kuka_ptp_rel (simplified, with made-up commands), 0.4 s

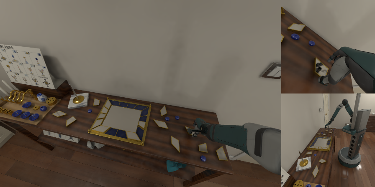R joints -39 26 123 -6 4, 447 339 842, -3 3 -100, 81 59 0, 39, tips 15 10 124, 15 84 125, 7 43 74. Torso joints 561. Base. Head 57 46. Camera -16 241 1514, 38 59 -72, 84 -54 0

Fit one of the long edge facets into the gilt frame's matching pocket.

PTP_REL {A1 -0.70, A2 2.46, A3 -0.34, A4 -2.07, A5 0.06}
GRIP(38.0)
SET_thumb({thumb_x -0.1, thumb_y 2.7, thumb_z 0.0})
SET_index({index_x 0.0, index_y -2.6, index_z 0.0})
